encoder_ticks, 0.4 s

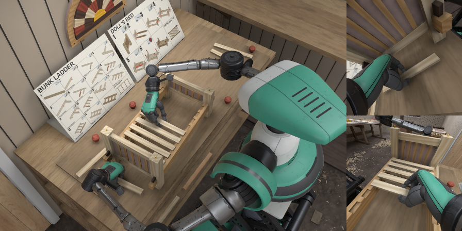R joints 88 10 -88 50 134 -84 -49, 480 52 121, -53 2 -85, -7 100 7, 11, tips 15 27 124, 15 62 126, 7 45 65, -10 42 59, -22 41 53. L joints 55 65 -55 81 111 -73 -78, 490 337 27, 0 -1 -100, -16 99 -1, 9, tips 15 -29 124, 15 -64 124, 6 -43 68, -9 -40 60, -21 -39 55. Torso joints 249. Base. Camera -37 678 1320, 34 -47 -82, -81 -58 0
3050,2160,1048,2613,3571,1087,1488,11,15,27,124,15,62,126,7,45,65,-10,42,59,-22,41,53,2673,2790,1427,2964,3312,1217,1163,9,15,-29,124,15,-64,124,6,-43,68,-9,-40,60,-21,-39,55,249,0,0,2048

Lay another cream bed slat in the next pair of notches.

3051,2162,1049,2615,3571,1086,1489,13,15,26,124,15,63,126,7,45,65,-10,42,59,-22,41,53,2704,2810,1450,2991,3318,1174,1201,0,16,-41,121,17,-54,122,6,-43,64,-10,-40,58,-21,-40,52,249,0,0,2048
